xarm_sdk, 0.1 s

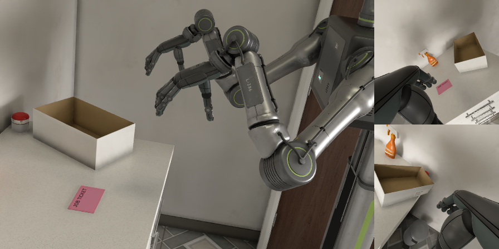R 703 -89 248, 0 0 -100, 100 0 0, 114, tips 18 -13 147, 25 124 148, 5 125 149, -15 125 145, -33 123 122. L 589 396 310, 0 0 -100, -100 0 0, 114, tips 18 13 147, 25 -124 148, 5 -124 149, -15 -125 145, -33 -123 122. Camera 545 1534 783, 3 -91 -41, -99 -9 14
right.set_servo_cartesian([703.3, -89.1, 248.0, -179.8, 0.1, 90.0])
right.set_gripper_position(850)
right.move_thumb(17.7, -12.6, 147.0)
right.move_index(25.1, 124.1, 148.4)
right.move_middle(4.7, 124.6, 149.1)
right.move_ring(-14.9, 125.1, 144.7)
right.move_little(-33.4, 122.9, 122.4)
left.set_servo_cartesian([588.9, 395.6, 309.8, 179.8, -0.1, -90.0])
left.set_gripper_position(850)
left.move_thumb(17.9, 12.6, 147.0)
left.move_index(25.1, -124.1, 148.4)
left.move_middle(4.8, -124.5, 149.1)
left.move_ring(-14.9, -125.3, 144.7)
left.move_little(-33.4, -123.0, 122.4)

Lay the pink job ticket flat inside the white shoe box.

right.set_servo_cartesian([703.1, -89.9, 220.2, -179.9, 0.0, 90.0])
left.set_servo_cartesian([589.4, 395.3, 281.5, 179.9, -0.1, -90.0])
